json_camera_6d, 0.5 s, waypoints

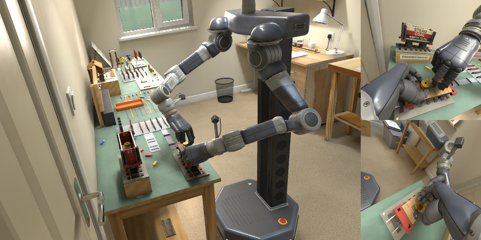R 22 100 1226, 11 89 44, 68 26 -69, 30, tips 15 24 124, 24 69 126, 6 69 126, -10 41 64, -22 39 59. L 43 141 1173, -18 27 95, 95 -21 24, 9, tips 20 -28 124, 18 -62 124, 6 -43 72, -10 -41 64, -22 -39 58. Base. Camera 719, -11 -89 -43
{"right": {"position": [0.022, 0.100, 1.226], "rotation": [0.730, -0.368, 0.576, 0.675, 0.256, -0.692], "gripper": 0.030, "thumb": [0.015, 0.024, 0.124], "index": [0.024, 0.069, 0.126], "middle": [0.006, 0.069, 0.126], "ring": [-0.010, 0.041, 0.064], "little": [-0.022, 0.039, 0.059]}, "left": {"position": [0.043, 0.141, 1.173], "rotation": [-0.266, -0.939, 0.216, 0.947, -0.214, 0.238], "gripper": 0.009, "thumb": [0.020, -0.028, 0.124], "index": [0.018, -0.062, 0.124], "middle": [0.006, -0.043, 0.072], "ring": [-0.010, -0.041, 0.064], "little": [-0.022, -0.039, 0.058]}, "base": [0.000, 0.000, 0.000]}

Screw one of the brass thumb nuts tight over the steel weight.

{"right": {"position": [0.022, 0.101, 1.225], "rotation": [0.295, -0.444, 0.846, 0.949, 0.032, -0.314], "gripper": 0.030, "thumb": [0.015, 0.024, 0.124], "index": [0.024, 0.069, 0.126], "middle": [0.006, 0.069, 0.126], "ring": [-0.010, 0.040, 0.066], "little": [-0.021, 0.039, 0.060]}, "left": {"position": [0.045, 0.153, 1.179], "rotation": [-0.280, -0.932, 0.230, 0.947, -0.229, 0.226], "gripper": 0.014, "thumb": [0.015, -0.026, 0.124], "index": [0.015, -0.067, 0.125], "middle": [0.006, -0.043, 0.072], "ring": [-0.010, -0.041, 0.064], "little": [-0.021, -0.039, 0.058]}, "base": [0.000, 0.000, 0.000]}
